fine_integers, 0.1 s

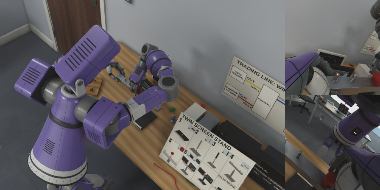R 430 -103 1017, -1 2 -100, -100 10 1, 36, tips 16 21 124, 23 71 125, 6 71 125, -10 40 66. L 465 41 983, -18 -80 -58, -98 22 0, 28, tips 15 -25 124, 21 -68 125, 4 -68 125, -12 -63 121. Base. Camera -533 -695 2320, 55 32 -77, 54 -84 3
42974,-10310,101664,-21004,23204,328,3571,1568,2067,12432,2331,7140,12500,594,7136,12469,-985,4039,6606,46543,4077,98308,14309,-17870,7417,2785,1524,-2505,12413,2066,-6784,12510,426,-6794,12505,-1228,-6263,12150,0,0,0

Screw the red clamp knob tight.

42998,-10431,101632,-21020,23321,-2,2776,1571,3011,12231,2331,6918,12450,591,6913,12419,-985,4039,6356,46504,4088,98361,14313,-17869,7424,1339,1619,-3501,12212,2081,-6337,12399,443,-6321,12336,-1230,-6256,12152,2,1,0
